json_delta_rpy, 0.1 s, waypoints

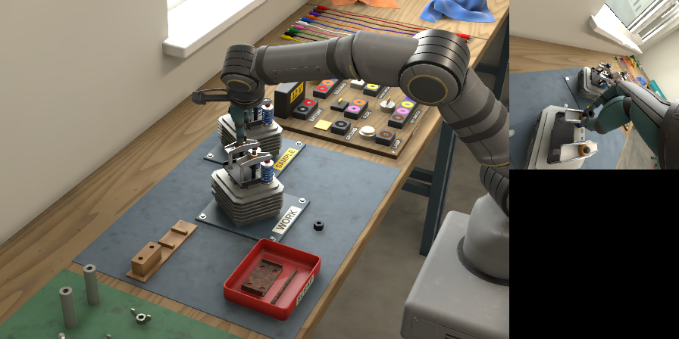R 561 -5 159, -1 0 -100, 37 -93 0, 9, tips 13 24 104, 13 54 106, 6 38 52. Base. Camera 9 1082 887, 36 -75 -55, -90 -44 2

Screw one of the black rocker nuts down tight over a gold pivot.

{"arm": {"position": {"x": 0.4, "y": 0.3, "z": 0.3}, "rotation": {"roll": 0.0, "pitch": -0.5, "yaw": 31.0}, "grip": 0.23, "thumb": {"thumb_x": -1.0, "thumb_y": -7.0, "thumb_z": 0.0}, "index": {"index_x": 0.0, "index_y": 6.8, "index_z": -1.0}, "middle": {"middle_x": 0.0, "middle_y": -0.5, "middle_z": 4.0}}}
